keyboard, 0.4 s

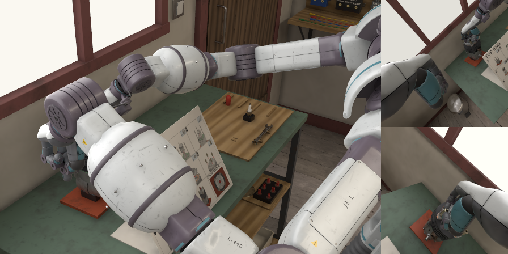R -258 787 1235, -6 100 1, -98 -6 17, 0, tips 22 43 133, 27 71 136, 9 55 79. L -245 637 853, 0 100 0, 67 0 -75, 0, tips 29 -55 100, 26 -61 154, 8 -55 93. Base. Camera 1038, 2 51 86, 100 -3 0

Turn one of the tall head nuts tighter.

R> z3 thumb -3 -11 4 index -1 11 4
